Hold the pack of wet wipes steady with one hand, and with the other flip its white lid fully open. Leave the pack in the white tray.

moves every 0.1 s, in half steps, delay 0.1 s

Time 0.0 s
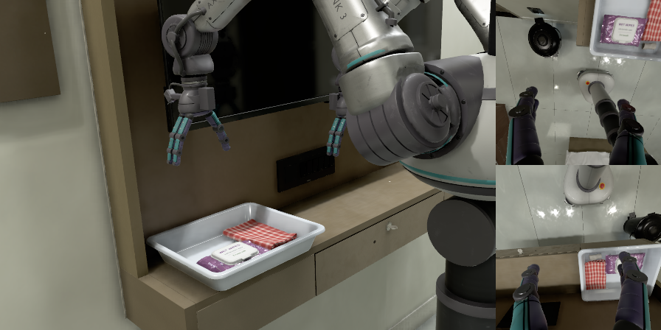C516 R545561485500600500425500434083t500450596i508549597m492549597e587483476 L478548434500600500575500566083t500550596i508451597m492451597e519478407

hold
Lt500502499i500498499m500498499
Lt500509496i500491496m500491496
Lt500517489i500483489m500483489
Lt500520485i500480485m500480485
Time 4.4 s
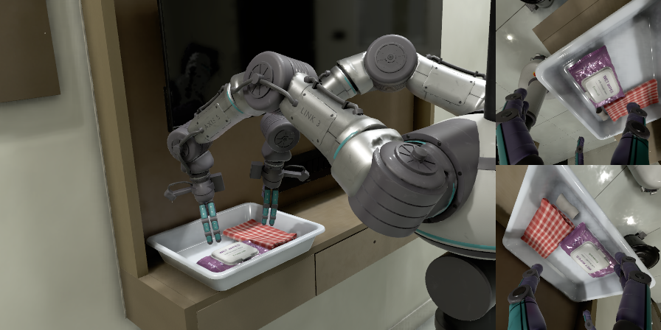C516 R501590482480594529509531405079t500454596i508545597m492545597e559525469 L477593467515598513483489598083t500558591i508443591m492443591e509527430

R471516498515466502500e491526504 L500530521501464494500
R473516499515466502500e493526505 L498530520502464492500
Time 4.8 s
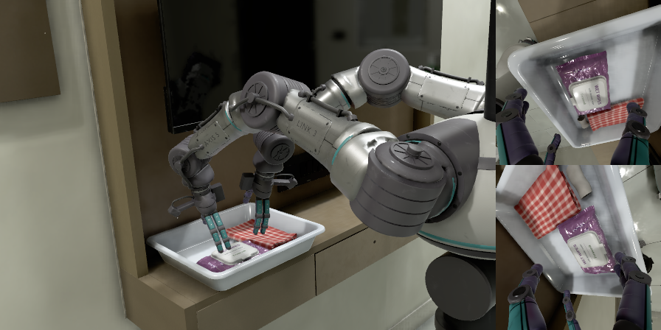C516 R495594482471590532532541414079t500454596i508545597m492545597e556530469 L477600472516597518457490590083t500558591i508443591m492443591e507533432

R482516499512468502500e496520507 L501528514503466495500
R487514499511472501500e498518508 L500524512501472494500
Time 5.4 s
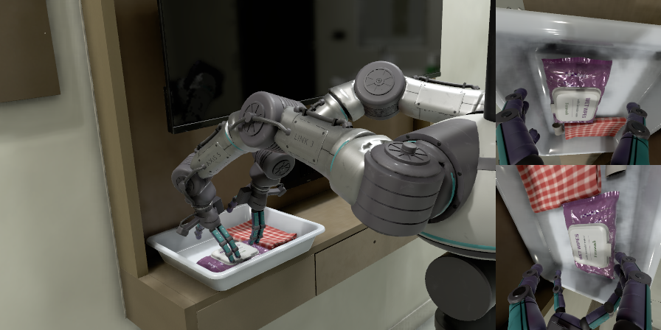C516 R490598482461586532552549430079t500454596i508545597m492545597e556534471 L477607476515596524433491574083t500558591i508443591m492443591e507538433

hold
hold
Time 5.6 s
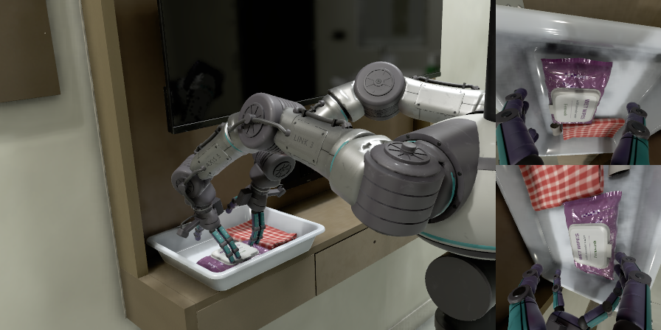C516 R490598482460586532553550432079t500454596i508545597m492545597e556534471 L477607476515596525432492573083t500558591i508443591m492443591e507539433

hold
L497512496
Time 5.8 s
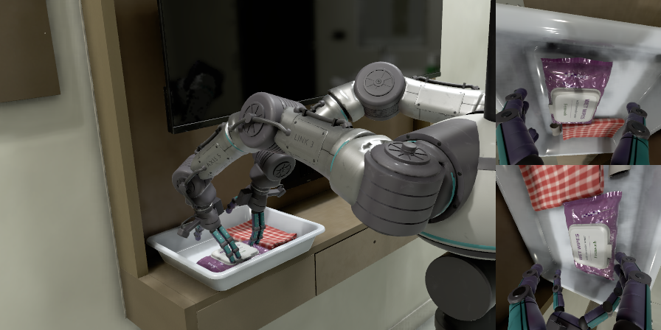C516 R490598482460586532553550432079t500454596i508545597m492545597e556534471 L477607476515596525432491573083t500558591i508443591m492443591e507538433

L494524494
L496528495
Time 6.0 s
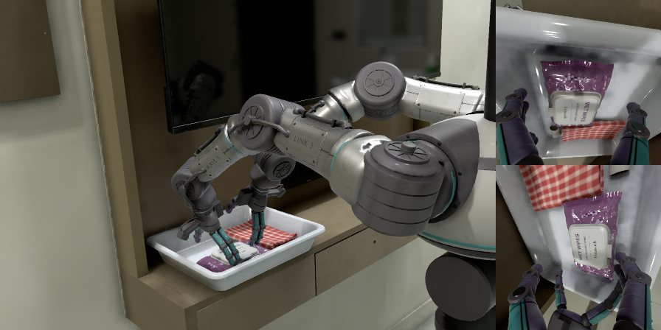C516 R490598482460586532553550432079t500454596i508545597m492545597e556534471 L476610475515596525432492573083t500558591i508443591m492443591e506540433

L499530497
L500526500
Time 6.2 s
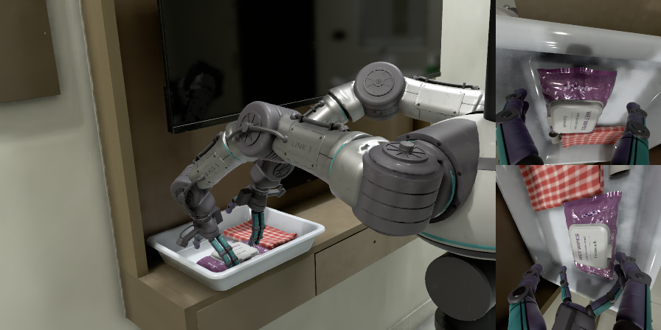C516 R490598482460586532553550432079t500454596i508545597m492545597e556534471 L476613475515596525432492573083t500558591i508443591m492443591e505543433

L500522500t500498501
L501514498i500499500m500499500
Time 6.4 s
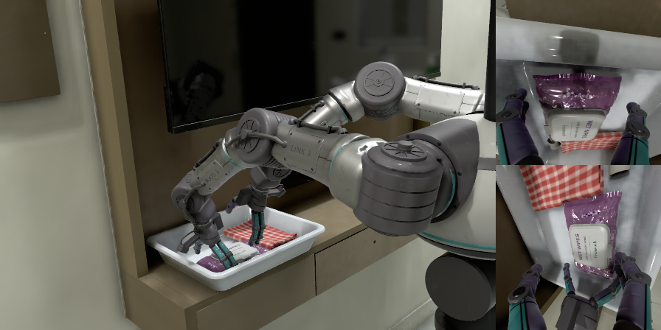C516 R490598482460586532553550432079t500454596i508545597m492545597e556534471 L476616475515596525432492573083t500558591i508443591m492443591e505545433

L500506500t500490505i500506503m500506503
L500502500t500499500i500499500m500499500
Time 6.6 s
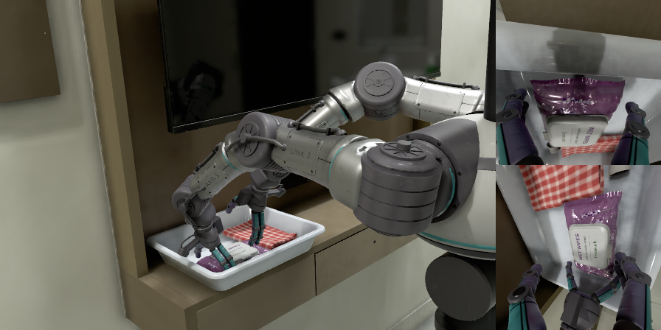C516 R490598482460586532553550432079t500454596i508545597m492545597e556534471 L476616475515596525432491573083t500557592i508442591m492442591e505545433

Lt500499500i500501501m500501501
Lt500489504i500508504m500508504
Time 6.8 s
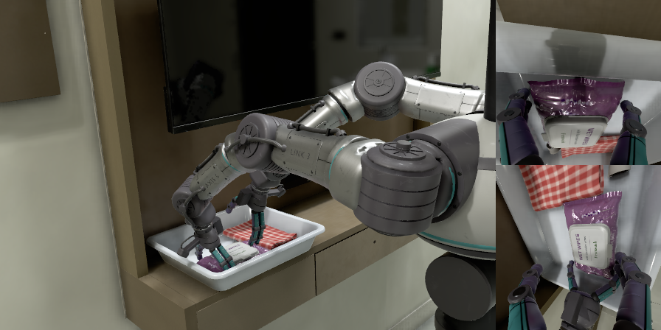C516 R490598482460586532553550432079t500454596i508545597m492545597e556534471 L476617475515596525432491573083t500554593i508443592m492443592e505546433

Lt500475507i500519507m500519507
Lt500502499i500500501m500500501
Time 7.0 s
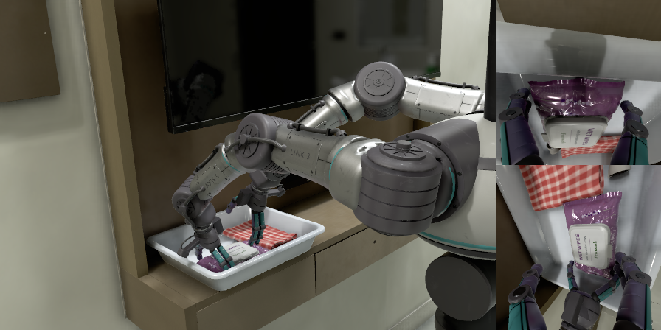C516 R490598482460586532553550432079t500454596i508545597m492545597e556534471 L476617475514596525432491573083t500549596i508447594m492449595e505546433

Lt500499501i500502502m500501501
Lt500482504i500515505m500514504
Lt500463504i500530507m500528506
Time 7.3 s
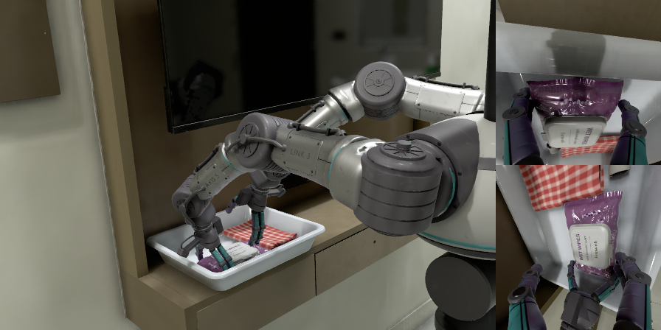C516 R490598482460586532553550432079t500454596i508545597m492545597e556534471 L476617475515596525432491573083t500551595i508445594m492447595e505546433

Lt500457500i500534505m500531504
L500504500t500454499i500535505m500534504
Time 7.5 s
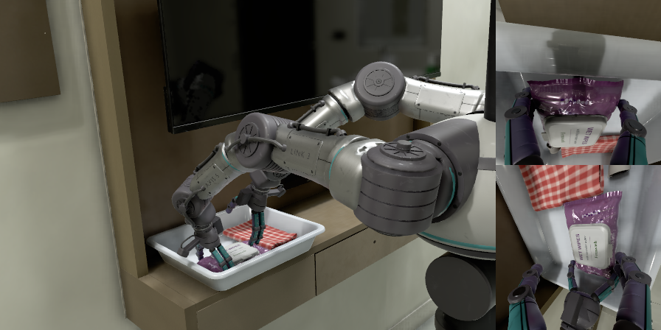C516 R490598482460586532553550432079t500454596i508545597m492545597e556534471 L476616475514596525432491573083t500549596i508450596m492450596e505546433

L500506500t500452496i500536504m500536503
hold
L501506498499500497500
hold
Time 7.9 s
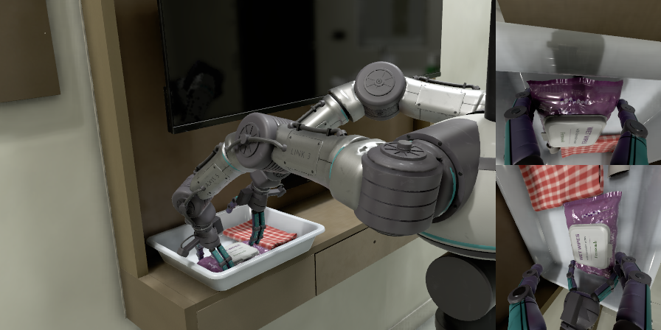C516 R490598482460586532553550432079t500454596i508545597m492545597e556534471 L476616475514596525432491573083t500548596i508450595m492451596e505546433

hold
R496514495500498500500
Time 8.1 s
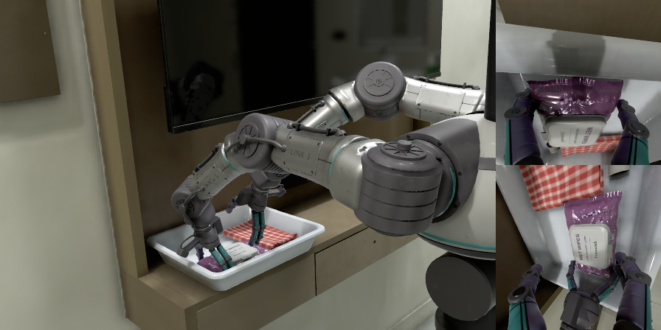C516 R490598482460586532553550432079t500454596i508545597m492545597e556534471 L476616475515596525432491573083t500549596i508450595m492451596e504546432

R493528492e492530502
R495536493498498499500
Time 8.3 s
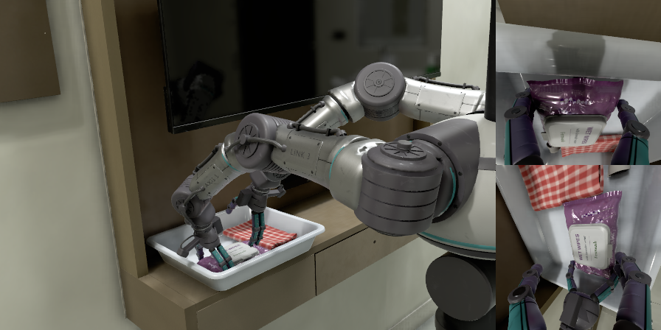C516 R490600481460586532554550432079t500454596i508545597m492545597e555537471 L476616475515596525432491573083t500549595i508450595m492451596e504546432

R496536498
R496534503e496532503
